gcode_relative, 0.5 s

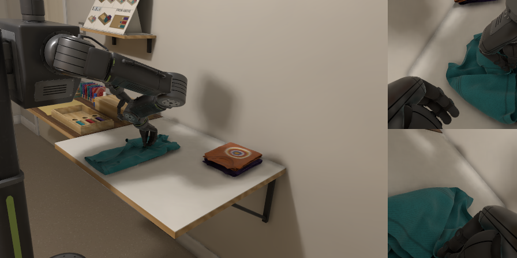R 473 -11 815, 0 0 -100, 97 24 0, 0, tips 13 34 106, 20 42 106, 4 41 107, -10 38 102, -24 40 91. L 457 125 904, -16 7 -98, -90 40 17, 34, tips 13 -16 104, 18 -62 105, 3 -63 105, -10 -63 102, -23 -64 92. Base. Camera -336 -1041 1385, 69 64 -35, 70 -71 7

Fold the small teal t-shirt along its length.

T1 G91 G1 X0.4 Y7.0 Z-5.1 A0.4 B-0.1 C-1.0 S0.0
T2 G91 G1 X0.0 Y0.0 Z0.0 A0.0 B0.0 C0.0 S34.2
